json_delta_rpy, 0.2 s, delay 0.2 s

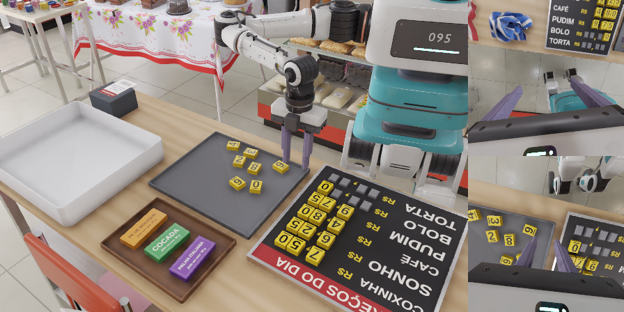R 359 -281 915, 0 0 -100, 20 98 0, 44. L 266 158 1159, 0 0 -100, 0 -100 0, 128. Base. Camera 1171 -112 1573, -73 -31 -61, -36 93 -5

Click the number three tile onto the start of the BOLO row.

{"right": {"position": {"x": -19.3, "y": -46.2, "z": -1.9}, "rotation": {"roll": 0.5, "pitch": -0.3, "yaw": 2.2}}}
